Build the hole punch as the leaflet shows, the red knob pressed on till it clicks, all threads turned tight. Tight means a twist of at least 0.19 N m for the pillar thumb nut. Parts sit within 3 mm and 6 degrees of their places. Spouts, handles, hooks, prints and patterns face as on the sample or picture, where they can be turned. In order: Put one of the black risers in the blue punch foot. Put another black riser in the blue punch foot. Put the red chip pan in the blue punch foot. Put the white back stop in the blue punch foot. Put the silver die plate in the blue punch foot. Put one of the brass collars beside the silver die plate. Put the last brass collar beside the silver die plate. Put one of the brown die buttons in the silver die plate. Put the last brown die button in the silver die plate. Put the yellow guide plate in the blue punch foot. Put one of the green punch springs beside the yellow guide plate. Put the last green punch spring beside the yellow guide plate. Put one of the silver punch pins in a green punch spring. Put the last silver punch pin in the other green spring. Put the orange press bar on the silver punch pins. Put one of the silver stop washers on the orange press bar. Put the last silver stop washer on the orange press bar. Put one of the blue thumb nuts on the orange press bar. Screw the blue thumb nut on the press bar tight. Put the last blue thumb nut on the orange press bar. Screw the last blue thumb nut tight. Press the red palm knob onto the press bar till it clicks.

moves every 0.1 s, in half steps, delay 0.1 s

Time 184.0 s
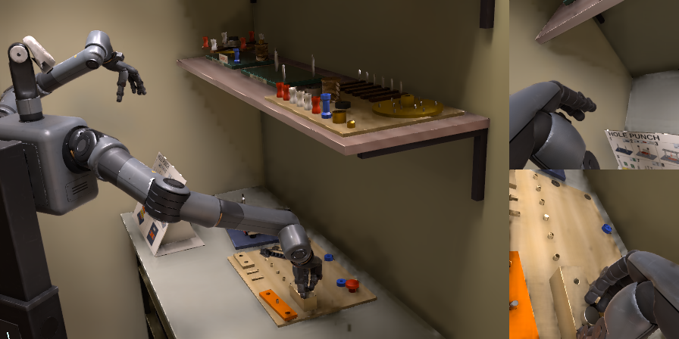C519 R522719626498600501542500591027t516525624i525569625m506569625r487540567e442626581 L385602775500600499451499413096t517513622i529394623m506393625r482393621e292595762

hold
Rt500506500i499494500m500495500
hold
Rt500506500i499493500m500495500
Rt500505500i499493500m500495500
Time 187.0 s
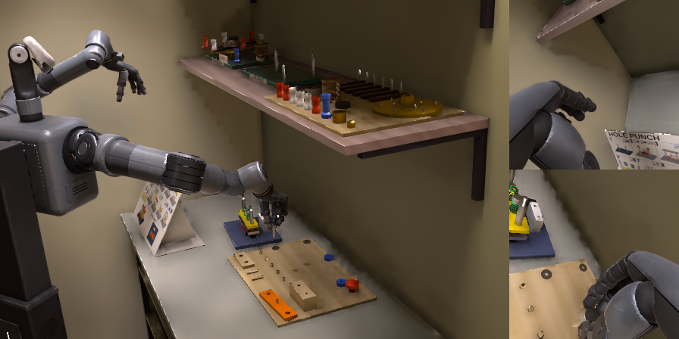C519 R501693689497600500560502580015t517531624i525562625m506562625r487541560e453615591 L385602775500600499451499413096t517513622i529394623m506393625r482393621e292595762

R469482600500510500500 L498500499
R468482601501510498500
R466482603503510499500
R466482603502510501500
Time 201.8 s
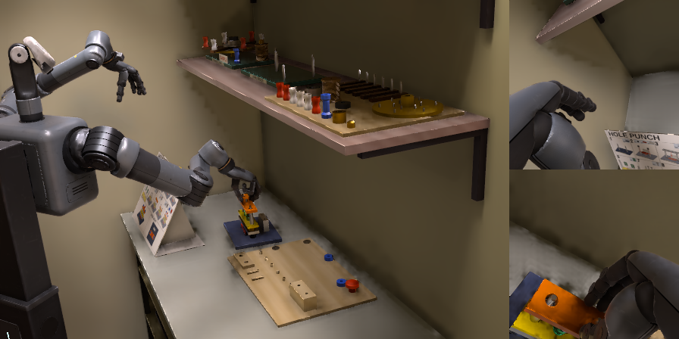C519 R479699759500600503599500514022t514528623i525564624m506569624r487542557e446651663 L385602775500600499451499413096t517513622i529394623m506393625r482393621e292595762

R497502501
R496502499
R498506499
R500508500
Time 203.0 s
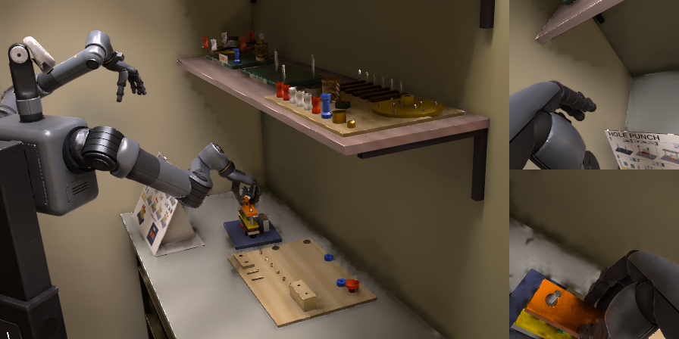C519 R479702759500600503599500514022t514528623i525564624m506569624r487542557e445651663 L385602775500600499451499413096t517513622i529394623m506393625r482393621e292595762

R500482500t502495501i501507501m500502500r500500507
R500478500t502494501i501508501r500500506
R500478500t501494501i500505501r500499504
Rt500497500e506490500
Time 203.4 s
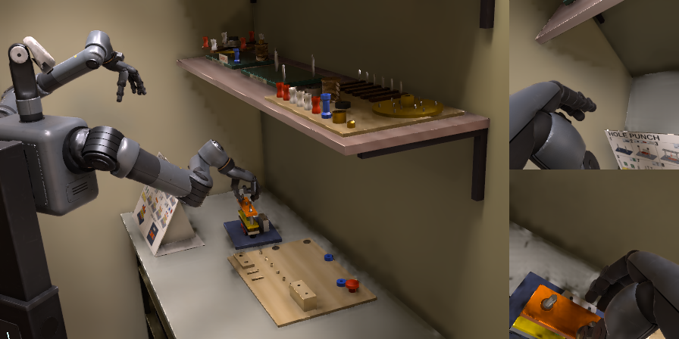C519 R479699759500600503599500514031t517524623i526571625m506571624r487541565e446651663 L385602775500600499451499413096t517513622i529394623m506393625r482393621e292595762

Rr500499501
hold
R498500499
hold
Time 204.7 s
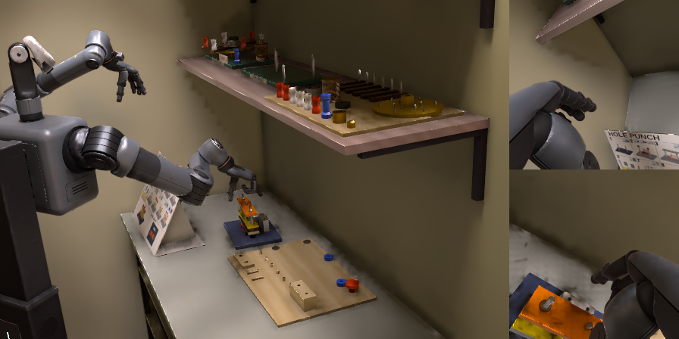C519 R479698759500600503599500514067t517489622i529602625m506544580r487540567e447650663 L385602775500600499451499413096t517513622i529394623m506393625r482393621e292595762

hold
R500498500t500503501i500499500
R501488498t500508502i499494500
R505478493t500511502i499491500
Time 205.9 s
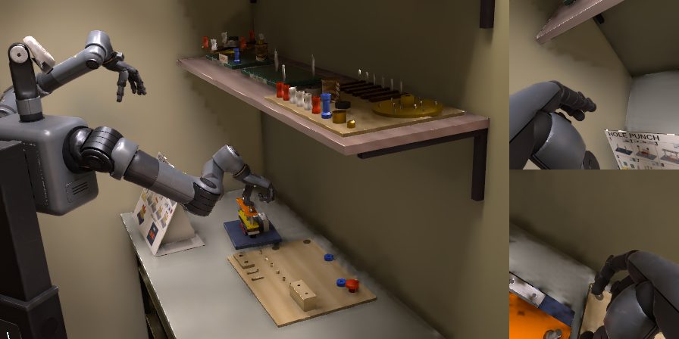C519 R494700735499600501598501520025t517517609i526573609m506544575r487540567e454649641 L385602775500600499451499413096t517513622i529394623m506393625r482393621e292595762

R536568441500496500500t500502500i500499500
R531574448500496500500t501502500i500495499m500500499r500500499
R523570459t500501500i500499500m500500501r500499500
R516564472500498500500t500502499i500497499m500500499r500500499
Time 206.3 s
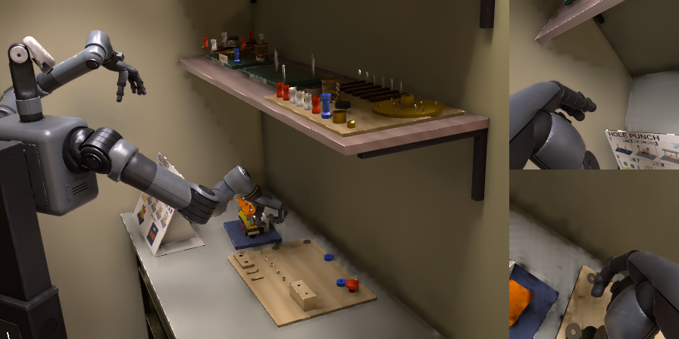C519 R501715723498600501597501523020t517520608i526570609m506544574r487540566e453650631 L385602775500600499451499413096t517513622i529394623m506393625r482393621e292595762

R508548486t500501500i500501501m500500501r500500501
R502532494
R501514498
Ri500501500
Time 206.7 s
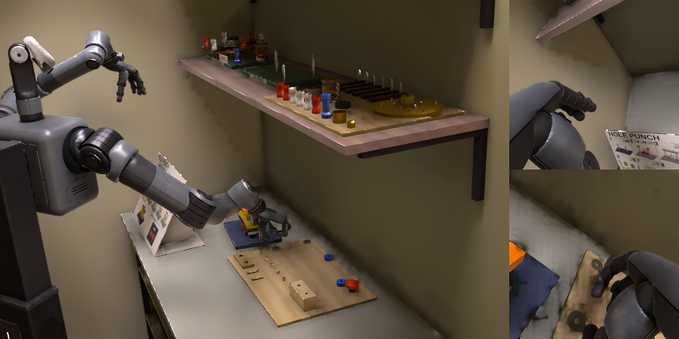C519 R503725720498600501597501523019t517522608i526570609m506544575r487540567e451653630 L385602775500600499451499413096t517513622i529394623m506393625r482393621e292595762

hold
hold
R500510500
R500524500497500501500
R497534501e497506514
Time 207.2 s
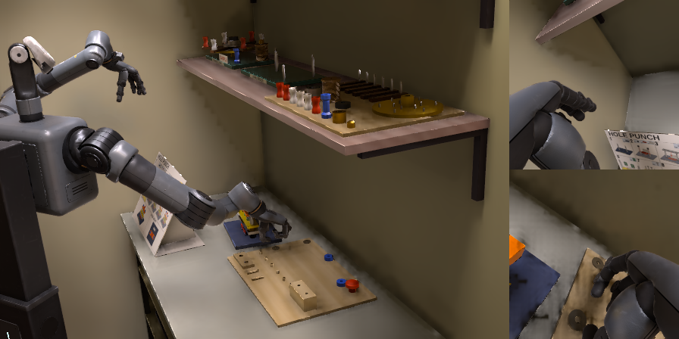C519 R503726720498600501597501523019t517522608i526571609m506544575r487540567e451653630 L385602775500600499451499413096t517513622i529394623m506393625r482393621e292595762

R499538502
R501532498
R500518500
R498508499
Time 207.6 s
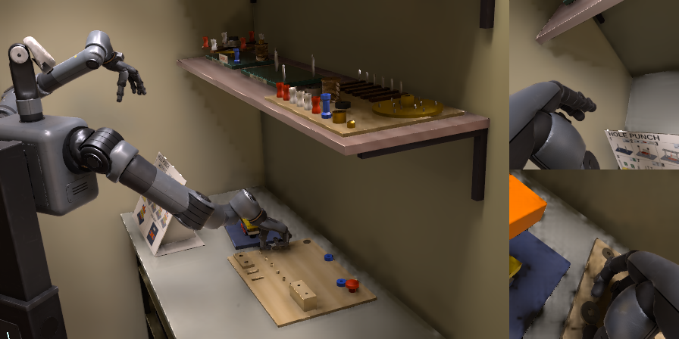C519 R503734720498600500597502523019t517522608i526571609m506544575r487540567e450655633 L385602775500600499451499413096t517513622i529394623m506393625r482393621e292595762

R498504499
hold
hold
Rt500505500i500495500
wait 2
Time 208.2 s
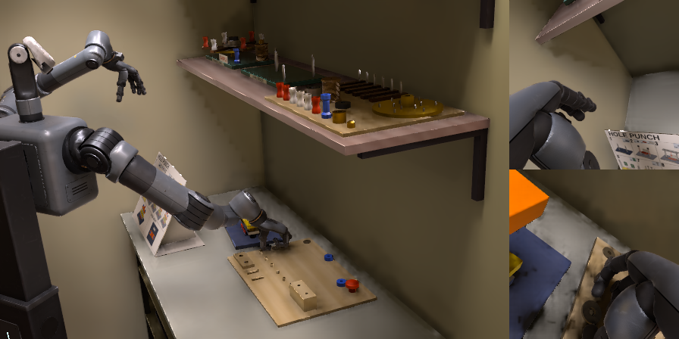C519 R503734720498600501597502523018t517522608i526570609m506544575r487540567e449656633 L385602775500600499451499413096t517513622i529394623m506393625r482393621e292595762

Ri500496500
Ri500496501
Rt500502500i500496501
Rt500503500i500496500
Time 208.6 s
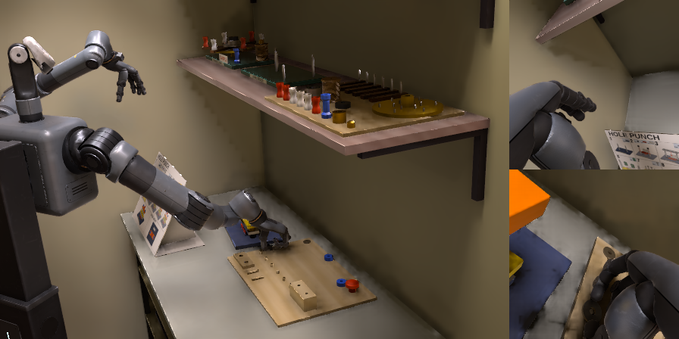C519 R503734720498600500597502523011t517527608i526564608m506544575r487540567e449656633 L385602775500600499451499413096t517513622i529394623m506393625r482393621e292595762

Rt500503500i500495500
Rt500500499i500499500m500500499r500500499
Rt500502499i500497499m500500498r500500498
R498500499t500503498i500497498m500500497r500500497
R498492499t501504499i500496499m500500497r500500497
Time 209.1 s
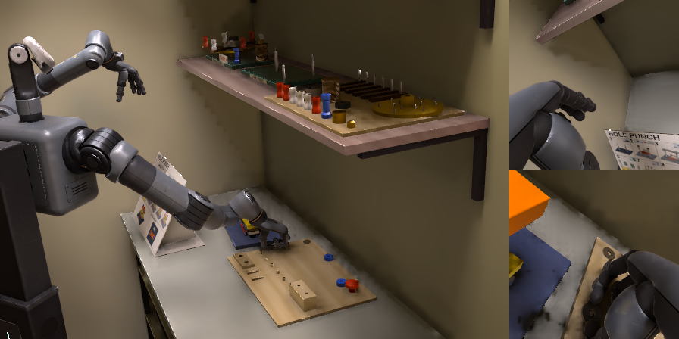C519 R503734720498600500597502523009t517527608i525562609m506544574r487540566e449656633 L385602775500600499451499413096t517513622i529394623m506393625r482393621e292595762

R500484500i500496498m500500497r500500497
R499478502m500500497r500500497
R496470505500498500500t500504499m500500497r500500497
R493456512
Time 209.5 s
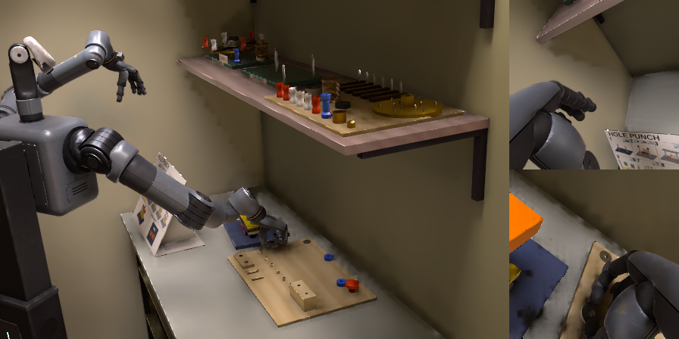C519 R503730720498600500597502523009t518528608i525562609m506544570r487540562e450655632 L385602775500600499451499413096t517513622i529394623m506393625r482393621e292595762

R489440523500494500500m500500497r500500497
R481424536500490500500e518474503
R474414548500488500500
R470414553500486500500m500501498r500501499
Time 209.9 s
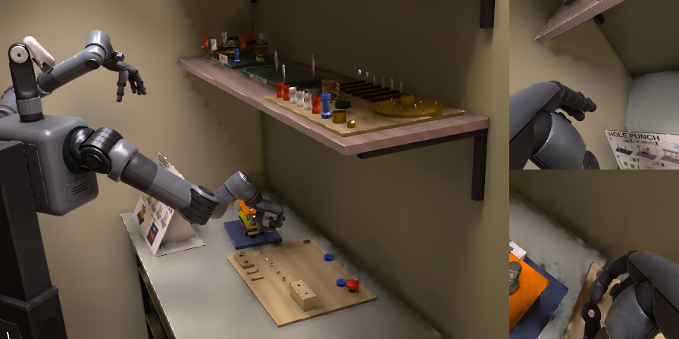C519 R499716726498600500596501529009t517528608i525562609m506544567r487540559e453651632 L385602775500600499451499413096t517513622i529394623m506393625r482393621e292595762

R468422558500486500500
R467432562500484500500
R463448571499482502500
R456464584499478502500
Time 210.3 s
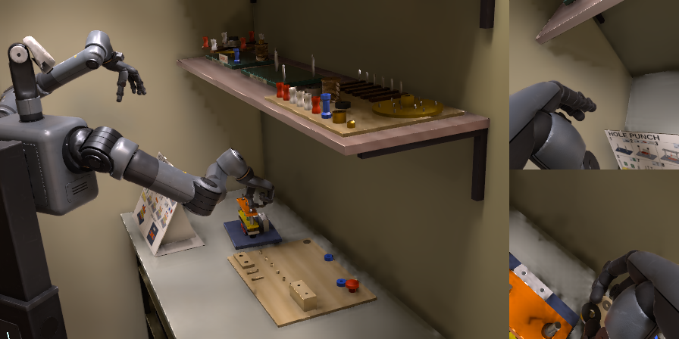C519 R492699740498600500592501540009t517528608i525562609m506545565r487541558e455647638 L385602775500600499451499413096t517513622i529394623m506393625r482393621e292595762

R454476589500478500500e495492567
R450484594500476500500e489490571
R452492588500478500500
R458502578502480501500
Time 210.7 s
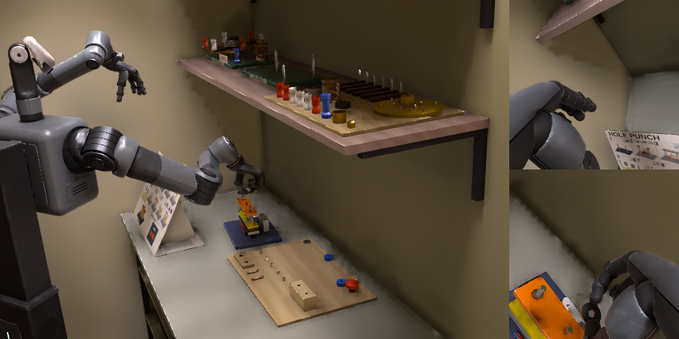C519 R482694760498600499583502556009t517528608i525562609m506545565r487541558e454646653 L385602775500600500451499413096t517513622i529394623m506393625r482393621e292595762

R469514556502484501500
R483522532
R496520511501498498500
R500510500
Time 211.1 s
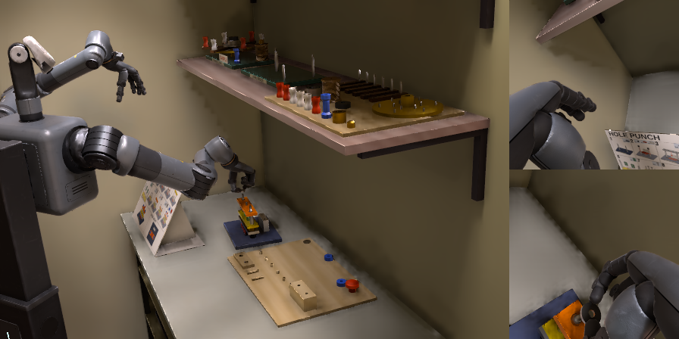C519 R476698770498600499578502563009t517528608i525562609m506545565r487541558e449646664 L385602775500600499451499413096t517513622i529394623m506393625r482393621e292595762

hold
R498500499502500501500
hold
hold
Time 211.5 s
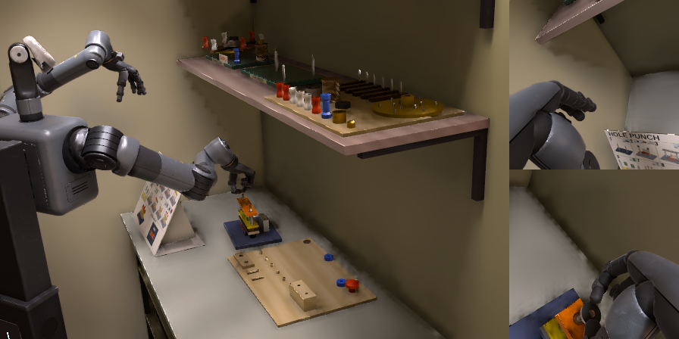C519 R476699770498600500578501563009t517528608i525562609m506545565r487541558e449646664 L385602775500600499451499413096t517513622i529394623m506393625r482393621e292595762

R502504501500500504500
R503510503501500507500
R503512503500500504500
R502512501
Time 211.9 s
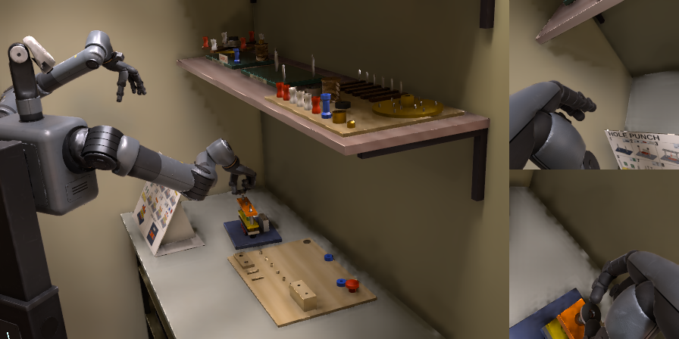C519 R476700771495600500578504563009t517528608i525562609m506545565r487541558e449646664 L385602775500600499451499413096t517513622i529394623m506393625r482393621e292595762

R500514500
R498518499
R500518500
R500516500
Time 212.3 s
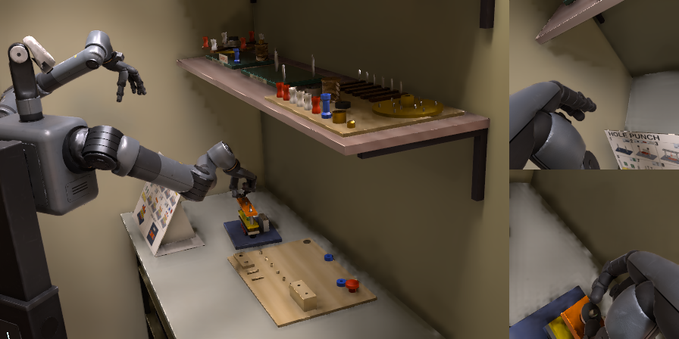C519 R476703771495600500578504563009t517528608i525562609m506545565r487541558e448647665 L385602775500600499451499413096t517513622i529394623m506393625r482393621e292595762

hold
hold
hold
R500500500t501502499i500498500
R500502500t501500500i500499500
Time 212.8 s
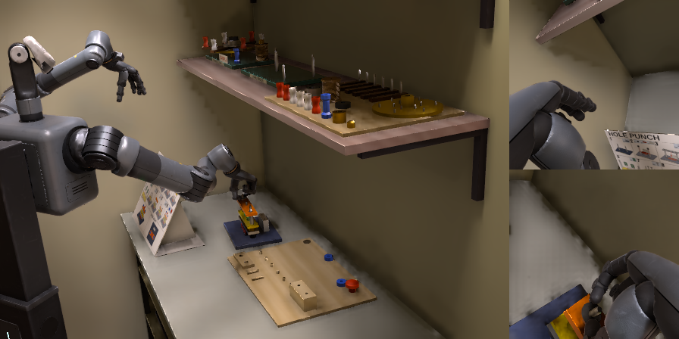C519 R476705771495600500578504563009t517528608i525562609m506545565r487541558e447648665 L385602775500600499451499413096t517513622i529394623m506393625r482393621e292595762

Rt500499500i500501500
R500498500t499498500i500502499
R500486500t499497500i500503500
R503472497t500493501i501508500m500499504r500499503
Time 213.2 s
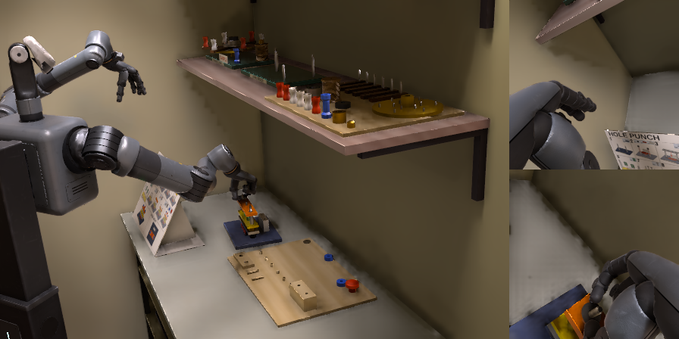C519 R476705771495600500578504563011t517526608i525563609m506545565r487541558e447648665 L385602775500600499451499413096t517513622i529394623m506393625r482393621e292595762

R511466489t501495500m500499506r500499506
R526466478m500499507
R547482463t500500499i500502500m500500505r500500505e526486467
R565500451500502500500m500500503r500500503e527488459
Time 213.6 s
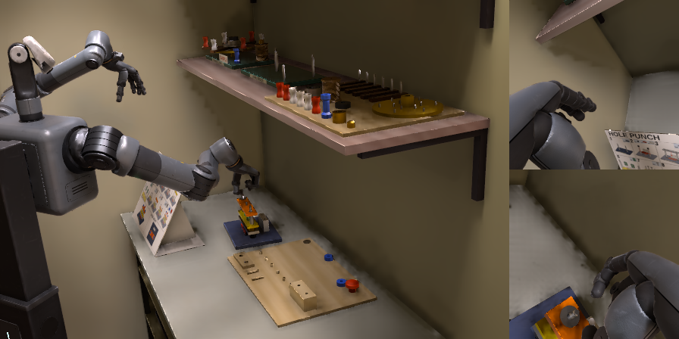C519 R480698768495600500578503563019t518521608i526570609m506544572r487540564e450646662 L385602775500600499451499413096t517513622i529394623m506393625r482393621e292595762

R575514442m500500502e521494457
R578522439501502498500r500500501e515498457
R578526439m500500501e513496462
R576528440499504497500e511494468
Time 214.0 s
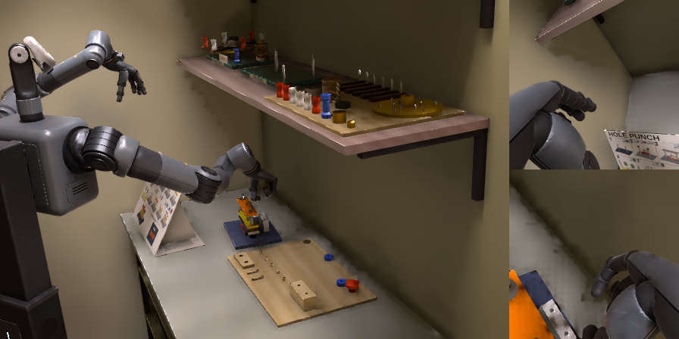C519 R497702755496600501579503562019t517521608i526571609m506544574r487540566e455644653 L385602775500600499451499413096t517513622i529394623m506393625r482393621e292595762

R576526440
R578526439
R578526440501502498500
R575526442
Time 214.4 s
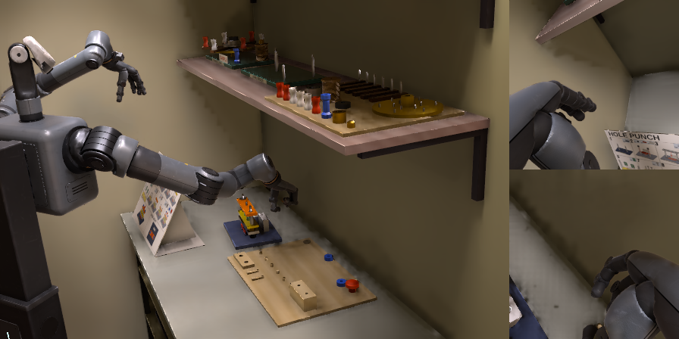C519 R514708742497600500580502560019t517521608i526571609m506544575r487540566e457643647 L385602775500600499451499413096t517513622i529394623m506393625r482393621e292595762

R570524444501504498500
R557520454
R539514468
R525508480
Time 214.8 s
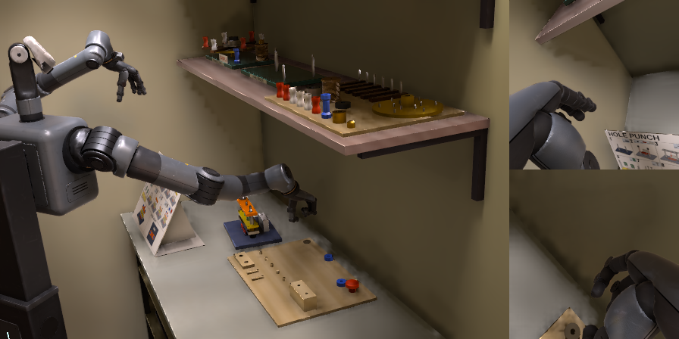C519 R529713731497600501581502559019t517521608i526571609m506544575r487540566e457643645 L385602775500600499451499413096t517513622i529394623m506393625r482393621e292595762

R513504490
hold
hold
R500500500
R500510500e503508499 L500510500e500510500
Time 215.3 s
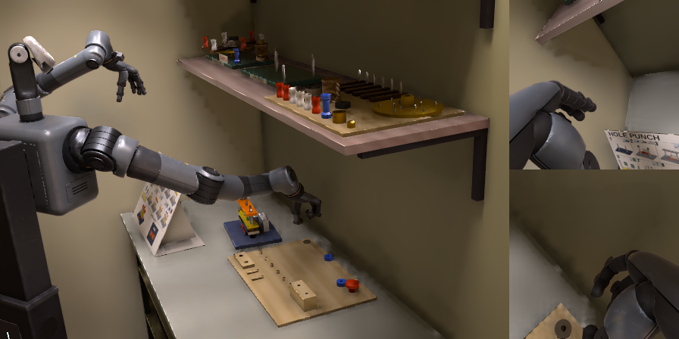C519 R531714729498600501581501559019t517521608i526571609m506544575r487540566e457643646 L385602775500600499451499413096t517513622i529394623m506393625r482393621e292595762

R500526500e503524499 L500526500e500528500
R500538500e501538498 L500540500e500540500
R499542502e500542500 L500542500e500542500
R500538500e501540498 L500538500e500540500
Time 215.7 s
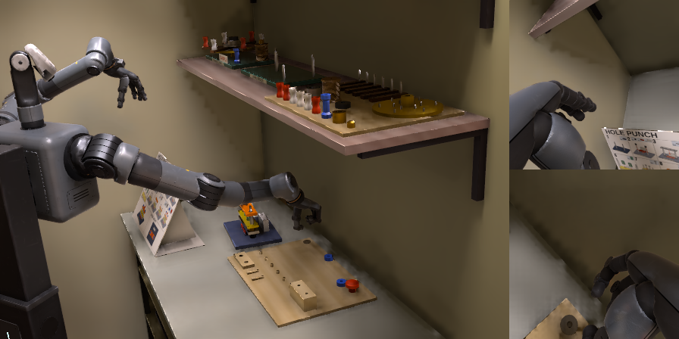C519 R531720729498600501581501559019t517521608i526571609m506544575r487540566e458647646 L385609775500600499451499413096t517513622i529394623m506393625r482393621e292600762

R500524500e501526498 L500524500e500526500
hold
hold
hold
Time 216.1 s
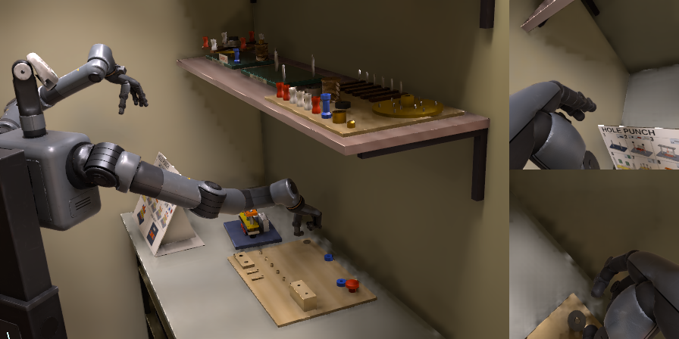C519 R531725729498600501581501559019t517521608i526571609m506544575r487540566e458653645 L385613775500600499451499413096t517513622i529394623m506393625r482393621e292606762

hold
hold
R500512500
R500524500499502497500
R500534500
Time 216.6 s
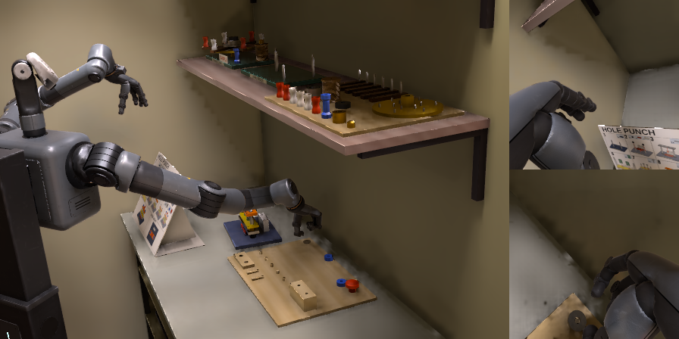C519 R531726729498600501581501559019t517521608i526571609m506544575r487540566e457653646 L385613775500600499451499413096t517513622i529394623m506393625r482393621e292606762

R500538500
R499532502
R500522500
hold
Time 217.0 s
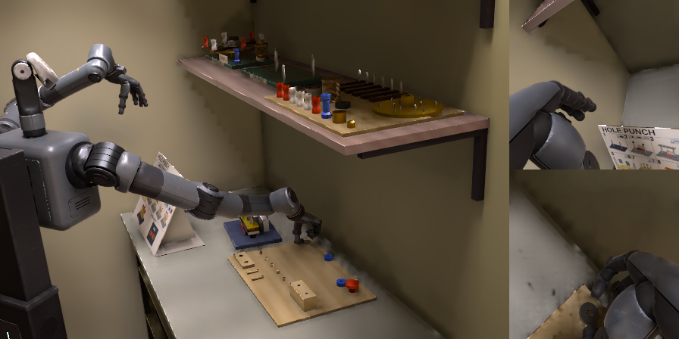C519 R531733729499600500581501558019t517521608i526571609m506544575r487540566e455656650 L385613775500600499451499413096t517513622i529394623m506393625r482393621e292606762

hold
hold
hold
Rt500503500i500498500
Rt500505500i500496500
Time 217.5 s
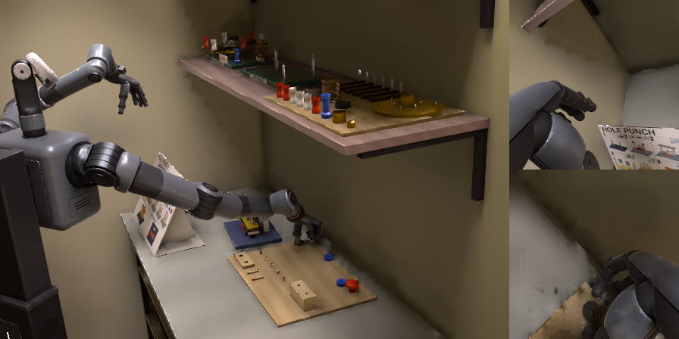C519 R531734729499600501581500558019t517522607i526571608m506544575r487540566e455656651 L385613775500600499451499413096t517513622i529394623m506393625r482393621e292606762

L500500500
Ri500496500
Ri500496500
Rt500502500i500496500
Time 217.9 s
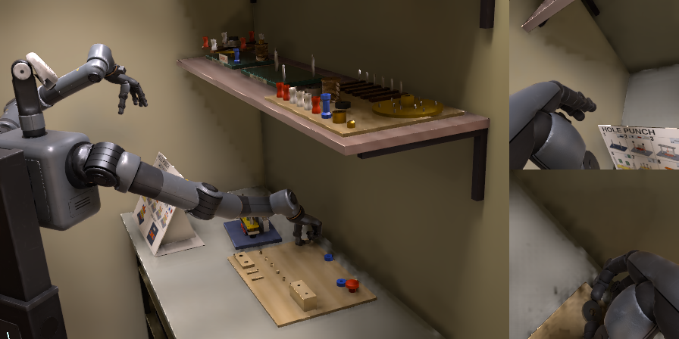C519 R531734729499600500581500558012t517526607i526566608m506544575r487540566e455656651 L385613775500600499451499413096t517513622i529394623m506393625r482393621e292606762

Ri500496501
Ri500498501
R500504500i500499500m500500499
Rt501503499i500498498m500500497r500500497
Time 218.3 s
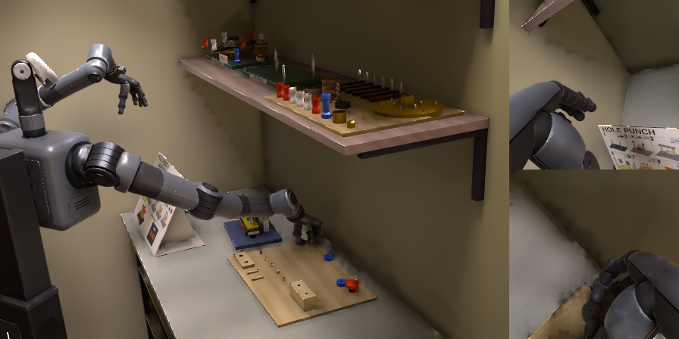C519 R531734729499600501581500558010t517527607i525563609m506544575r487540566e455656651 L385613775500600499451499413096t517513622i529394623m506393625r482393621e292606762

R498504499
R498496499t501504499i500496499m500500497r500500497
R499488502t500503499m500500497r500500497
R497482501m500500497r500500497
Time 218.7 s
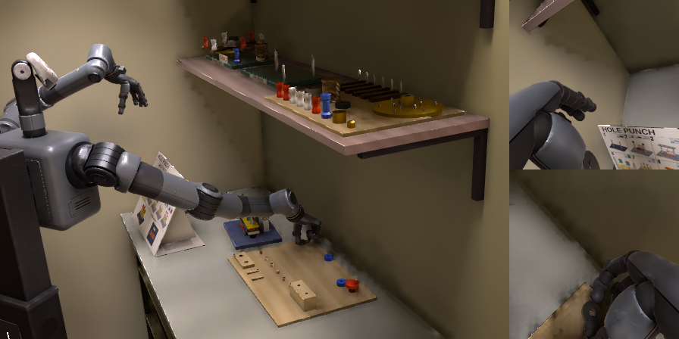C519 R531733729499600500581501558009t517528607i525563609m506544571r487540563e455656650 L385613775500600499451499413096t517513622i529394623m506393625r482393621e292606762

R494476500
R486466503t501503499i500496498m500500497r500501497
R474456507500498500500
R454446512
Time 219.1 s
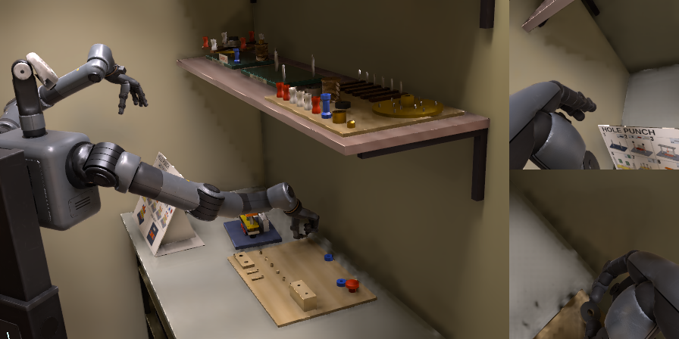C519 R529727730499600500581500558008t517528607i525562609m506544568r487541560e456655646 L385613775500600499451499413096t517513622i529394623m506393625r482393621e292606762

R437438518500498500500t501504499i500496498m500501498r500501499
R425436520500496500500
R418438521e511482468
R414440522499496502500
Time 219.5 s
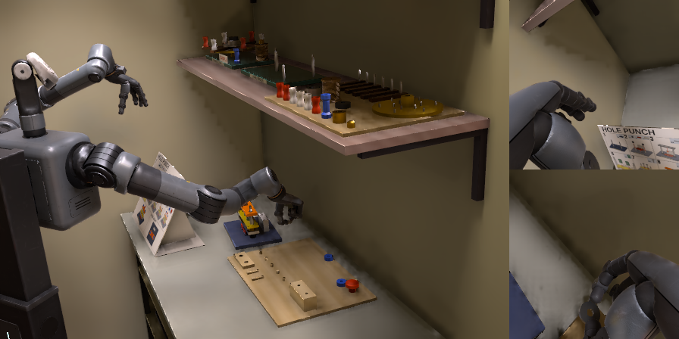C519 R514714733500600501580500560009t517528608i525562609m506545566r487542558e459653636 L385613775500600499451499413096t517513622i529394623m506393625r482393621e292606762

R413440524
R415444524499496502500
R419448524
R425460520499498502500
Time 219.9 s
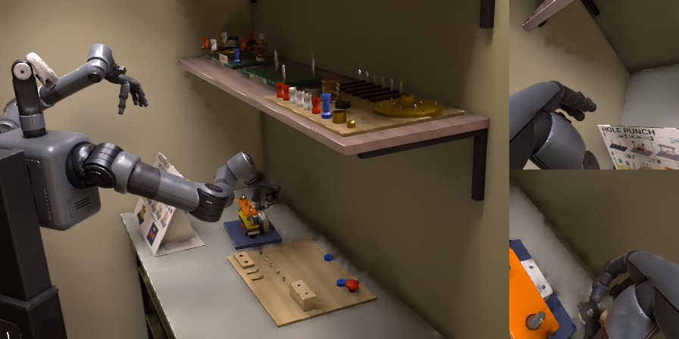C519 R498703737499600500579500562009t517528608i525562608m506545565r487542558e460650632 L385613775500600499451499413096t517513622i529394623m506393625r482393621e292606762

R438476516499498502500
R459498512
R478514506499498502500
R492514503
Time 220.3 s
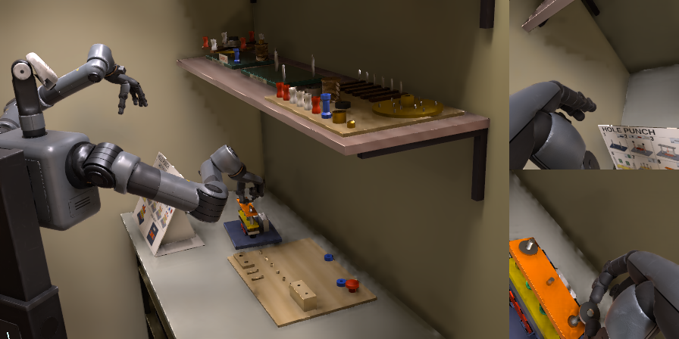C519 R484698741499600500578501563009t517528608i525562608m506545565r487542558e460651634 L385613775500600499451499413096t517513622i529394623m506393625r482393621e292606762

hold
hold
hold
R505504498505500509500
R508510497510500517500
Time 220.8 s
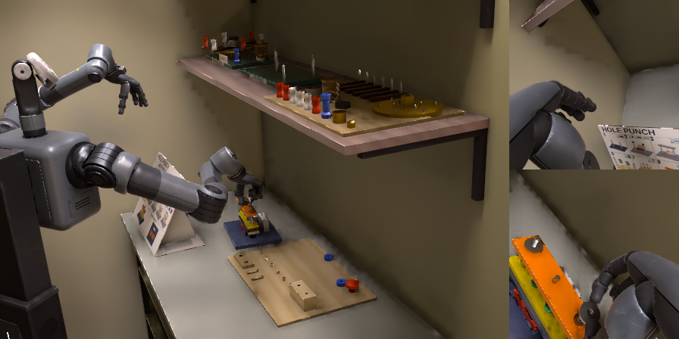C519 R483699741498600500578501563009t517528608i525562608m506545565r487542558e459652634 L385613775500600499451499413096t517513622i529394623m506393625r482393621e292606762

R506514496e501496487
R503512499
R500514500
R497518501
